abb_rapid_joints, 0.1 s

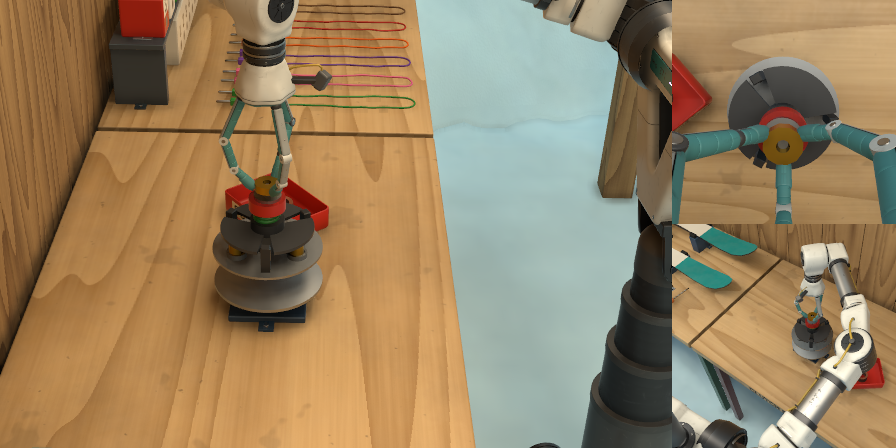R joints 108 15 -102 58 -73 92 166, 644 -14 218, 0 0 -100, 57 82 0, 29, tips 0 -21 198, 17 10 199, -19 11 198. Torso joints 360. Camera 689 1416 1082, -9 -83 -55, -100 9 2
MoveAbsJ [108.0,15.3,-101.6,57.7,-73.0,92.3,165.9], vmax, fine, tool0;
g_MoveTo 29.2;
Set_thumb [0.0,-21.3,198.5];
Set_index [17.3,10.0,199.1];
Set_middle [-18.9,10.6,198.5];
Set_torso [360.1];

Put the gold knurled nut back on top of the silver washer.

MoveAbsJ [108.0,15.3,-101.6,57.7,-73.1,92.4,165.4], vmax, fine, tool0;
g_MoveTo 25.7;
Set_thumb [0.0,7.0,187.9];
Set_index [-17.3,-13.1,181.1];
Set_middle [13.3,-13.2,181.9];
